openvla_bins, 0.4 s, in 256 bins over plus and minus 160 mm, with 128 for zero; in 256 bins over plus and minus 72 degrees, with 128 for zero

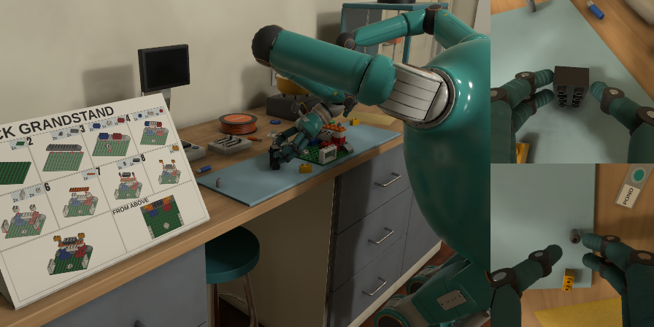R 335 -181 1596, 1 93 37, -72 -25 65, 20, tips 0 -19 146, 12 18 147, -12 18 147. L 89 -31 1268, -76 65 3, -28 -37 89, 38, tips 0 28 146, 12 -26 147, -12 -27 147. Base. Camera 494, 0 -93 -37

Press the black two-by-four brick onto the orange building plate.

128 128 128 128 128 128 41 128 128 128 128 128 128 128 128 128 128 128 128 128 128 128 29 128 124 128 128 134 128 128 133 128 128 128 128
